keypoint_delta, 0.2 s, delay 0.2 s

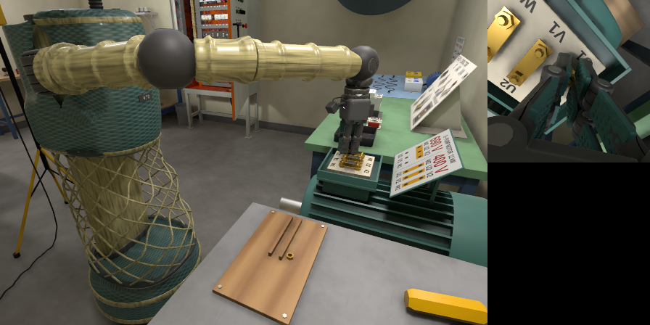R 298 331 754, 0 100 0, -1 0 100, 8. Base. Camera 420, -1 44 90, 100 3 0

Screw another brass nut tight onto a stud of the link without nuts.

R500500500491500509509501490 B500500500
